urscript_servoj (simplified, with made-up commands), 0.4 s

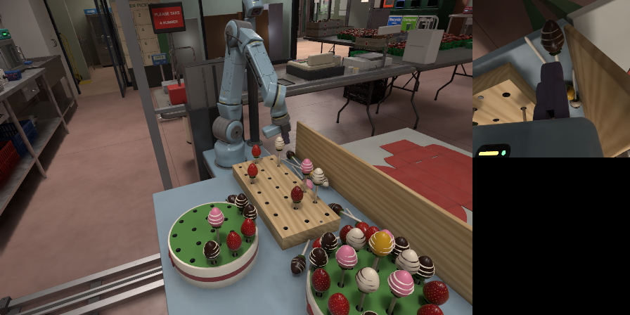R joints 67 -12 80 135 21 55 -19, 336 156 87, 3 25 -97, 10 96 26, 0. Torso joints 351. Base. Camera 1153 -314 556, -83 26 -50, 34 94 -7
servoj([1.1699, -0.2026, 1.4050, 2.3545, 0.3624, 0.9652, -0.3380])
rq_move(255)
set_torso([0.351])
set_base([0.000, 0.000, 0.0000])

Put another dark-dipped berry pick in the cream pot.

servoj([1.4191, -0.2221, 1.6928, 2.3817, 0.4661, 0.8815, -0.3618])
set_base([0.000, 0.000, 0.0001])
